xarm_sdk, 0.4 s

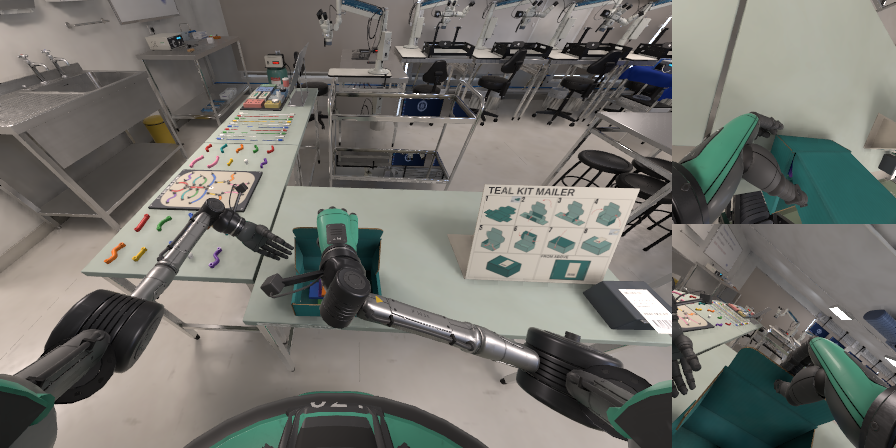R 428 18 1052, 62 4 -79, 78 6 62, 0, tips 15 38 124, 21 51 125, 4 51 125, -13 50 122, -27 53 109. L 510 152 891, -38 -90 -19, -45 0 89, 96, tips 15 12 123, 21 -106 124, 4 -106 125, -13 -107 122, -28 -104 102. Base. Head 0 45. Camera 92 0 1427, 69 0 -73, 0 -100 0
right.set_servo_cartesian([427.6, 18.4, 1051.6, 141.8, 0.3, 94.1])
right.set_gripper_position(0)
right.move_thumb(15.4, 38.0, 123.8)
right.move_index(20.8, 51.4, 125.3)
right.move_middle(3.6, 50.9, 124.5)
right.move_ring(-13.4, 49.5, 122.2)
right.move_little(-27.4, 52.6, 109.2)
left.set_servo_cartesian([509.9, 152.4, 891.1, 102.2, -24.3, -27.9])
left.set_gripper_position(850)
left.move_thumb(15.0, 12.1, 122.9)
left.move_index(20.7, -106.0, 124.1)
left.move_middle(3.6, -106.0, 125.2)
left.move_ring(-12.7, -106.7, 121.9)
left.move_little(-28.4, -104.3, 102.3)
base.move(0.0, 0.0, 0.0)
head.move(0.0, 45.1)

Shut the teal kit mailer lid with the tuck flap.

right.set_servo_cartesian([403.2, 18.8, 1044.4, 135.0, 0.1, 94.2])
right.move_thumb(17.2, 55.1, 116.9)
right.move_index(20.2, 42.2, 121.1)
right.move_middle(4.2, 47.7, 122.4)
right.move_ring(-12.2, 44.8, 120.3)
right.move_little(-27.7, 51.6, 108.5)
left.set_servo_cartesian([508.4, 125.3, 891.3, 102.3, -24.3, -27.9])
left.move_thumb(15.1, 12.1, 123.5)
left.move_index(20.6, -105.2, 124.4)
left.move_middle(3.6, -106.2, 125.1)
left.move_ring(-12.6, -106.0, 121.9)
left.move_little(-28.4, -104.5, 102.3)
base.move(0.0, 0.2, 0.0)
